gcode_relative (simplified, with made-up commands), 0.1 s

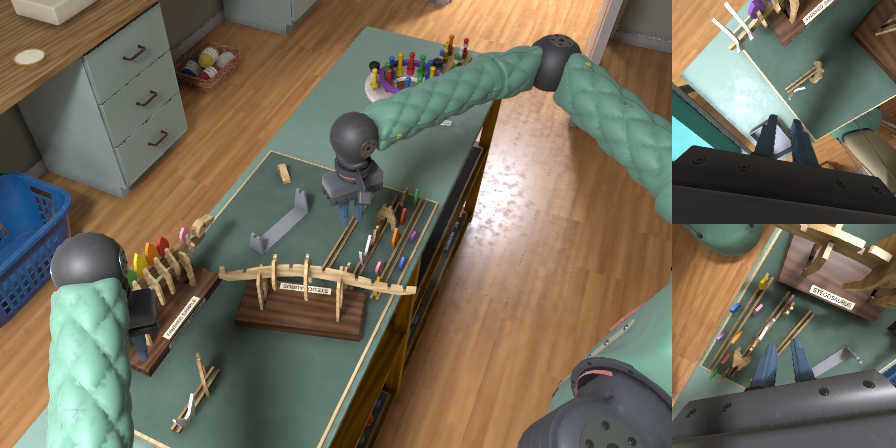R 678 62 179, 0 1 -100, 28 96 1, 21. L 627 565 276, 0 0 -100, -46 -89 0, 20. Camera 77 653 1069, 50 -46 -73, -67 -74 0

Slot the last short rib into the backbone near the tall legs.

T1 G91 G1 X4.3 Y-17.3 Z-8.4 A0.0 B0.1 C4.4 S20.5
T2 G91 G1 X0.1 Y-0.1 Z0.0
